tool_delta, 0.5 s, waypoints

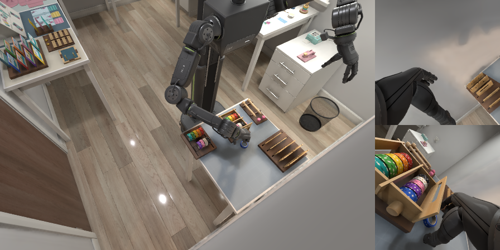R 294 938 503, 14 98 -14, 91 -7 40, 40, tips 13 4 104, 13 75 106, 5 37 62, -8 33 55, -18 33 50. L 585 549 599, 0 100 0, -53 0 85, 81, tips 13 10 103, 18 -89 104, 3 -90 105, -11 -90 102, -24 -88 86. Base. Camera 986, 1 84 54, 100 -1 0

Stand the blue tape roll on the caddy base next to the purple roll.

R492521521505491485499t500500500i500500500m500500500r500500500l500500500 L500500500500500500500 B500500500
